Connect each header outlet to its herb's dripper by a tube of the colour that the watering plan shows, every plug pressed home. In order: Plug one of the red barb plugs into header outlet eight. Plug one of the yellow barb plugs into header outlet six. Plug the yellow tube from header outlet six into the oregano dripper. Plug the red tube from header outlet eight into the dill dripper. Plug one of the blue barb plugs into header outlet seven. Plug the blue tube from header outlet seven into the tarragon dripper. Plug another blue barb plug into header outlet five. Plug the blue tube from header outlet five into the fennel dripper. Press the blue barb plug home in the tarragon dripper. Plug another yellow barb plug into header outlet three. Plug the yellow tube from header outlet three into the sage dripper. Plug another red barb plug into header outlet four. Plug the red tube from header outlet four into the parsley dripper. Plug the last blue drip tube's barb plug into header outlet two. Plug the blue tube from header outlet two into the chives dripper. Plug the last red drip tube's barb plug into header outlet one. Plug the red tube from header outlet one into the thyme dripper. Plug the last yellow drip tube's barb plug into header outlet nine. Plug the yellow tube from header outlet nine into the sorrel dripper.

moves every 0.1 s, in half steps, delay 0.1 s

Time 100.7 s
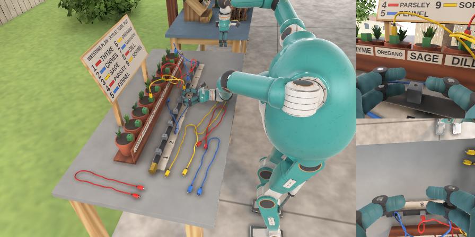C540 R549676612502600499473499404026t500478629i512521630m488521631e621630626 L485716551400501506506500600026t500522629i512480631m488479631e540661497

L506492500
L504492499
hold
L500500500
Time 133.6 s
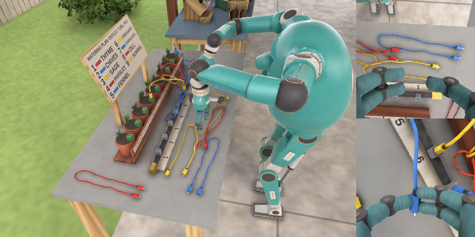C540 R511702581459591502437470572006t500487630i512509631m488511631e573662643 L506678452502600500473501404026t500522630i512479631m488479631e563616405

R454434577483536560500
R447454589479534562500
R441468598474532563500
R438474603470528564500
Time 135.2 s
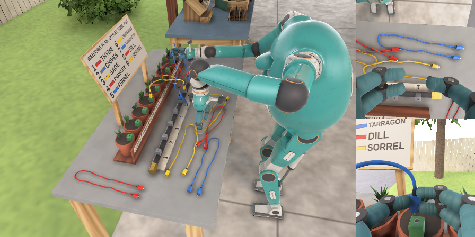C540 R472693629400500507507499600006t500487630i512509631m488511631e604703638 L506678452502600500473500404026t500522630i512479631m488479631e563616405

R497502500501500499500
R497506500504500499500
R499508501507500499500
R499512501507500499500
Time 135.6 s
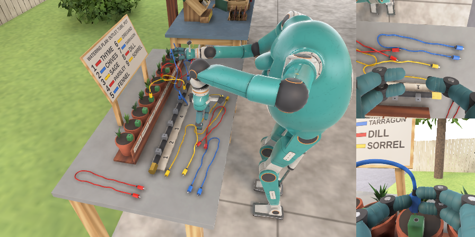C540 R471694629400500507507496600006t500487630i512509631m488511631e603702638 L506678452502600500473500404026t500522630i512479631m488479631e563616405

R499514501
R500516500
R500518500
R501522499t500519486i500485490m500482489
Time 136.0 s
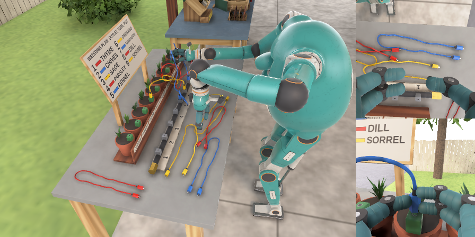C540 R471696629400500506506494600006t500487630i512509631m488511631e604704636 L506678452502600500473500404026t500522630i512479631m488479631e563616405

R501528499
R500534500
R500532500
hold
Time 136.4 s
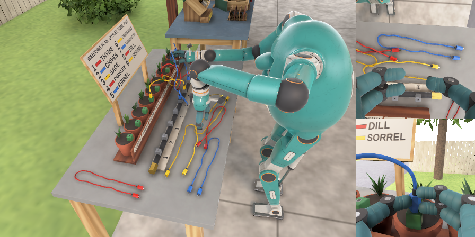C540 R471698629400499506506494600006t500487630i512509631m488511631e604705634 L506678452502600500473500404026t500522630i512479631m488479631e563616405

R500518500500502497500
R500510500
R500508500
hold
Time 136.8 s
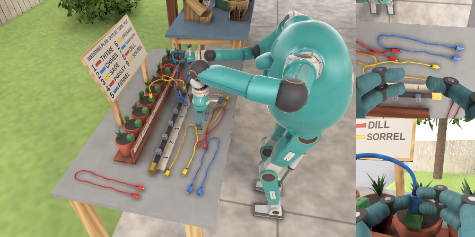C540 R471698629400500506506494600006t500487630i512509631m488511631e604705635 L506679452502600500473500404026t500522630i512479631m488479631e563616405

hold
hold
R500500500500500500500
hold
hold
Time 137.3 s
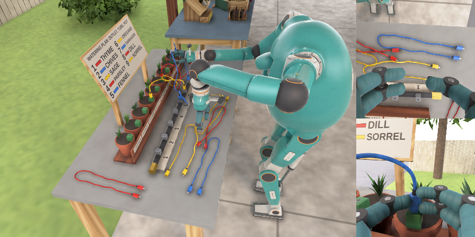C540 R471698629400500506506493600006t500487630i512509631m488511631e604705636 L506678452502600500473500404026t500522630i512479631m488479631e563616405

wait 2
Rt500515490i500489493m500487492
Rt500504496i500500497m500498497
Rt500493500i500510499m500508499
Rt500490501i500512500m500510500
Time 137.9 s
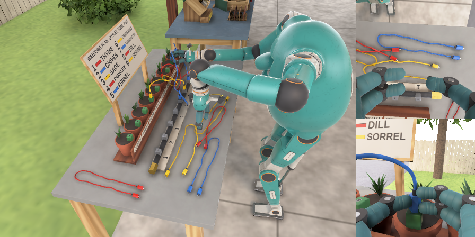C540 R471698629400500506506494600008t500486629i512511630m488512630e604705635 L506678452501600500473500404026t500522630i512479631m488479631e563616405

R499502501t500489502i500512501m500511500
Rt500495500i500506501m500506500
Rt500499499i500502500m500502500
Rt500501499
